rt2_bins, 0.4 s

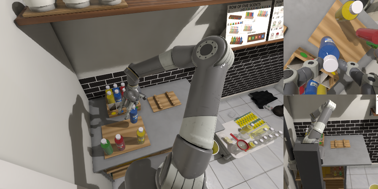R 544 80 291, -6 8 -100, -62 78 10, 24, tips 0 -26 175, 30 98 175, 0 22 177, -30 97 175. Base. Camera 16 140 1028, 63 -15 -76, -23 -97 0

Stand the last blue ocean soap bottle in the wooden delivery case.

0 187 160 152 128 128 128 239 128 128 128 128 125 130 128 128 128 128 125 129 128 128 128
